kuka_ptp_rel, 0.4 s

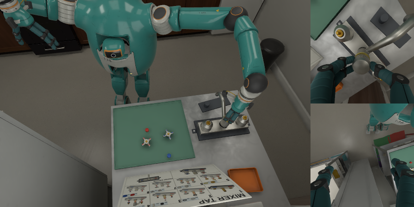R joints 119 86 -66 117 131 -109 -24, 288 -247 389, 0 0 -100, 0 100 0, 126, tips 0 -75 146, 12 74 147, -12 74 147. L joints 77 101 -82 80 -71 78 145, 392 597 144, 4 -2 -100, -87 49 -4, 30, tips 0 23 144, 12 -24 147, -12 -23 146. Torso joints 487. Base. Camera 795 306 877, -50 -7 -86, -13 99 -1

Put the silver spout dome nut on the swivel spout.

R: PTP_REL {A1 0.03, A2 -0.02, A3 0.01, A4 0.02, A5 0.02, A6 0.00, A7 0.05}
L: PTP_REL {A1 -2.68, A2 -1.37, A3 3.32, A4 -2.99, A5 0.80, A6 2.43, A7 -49.10}
L: GRIP(14.9)
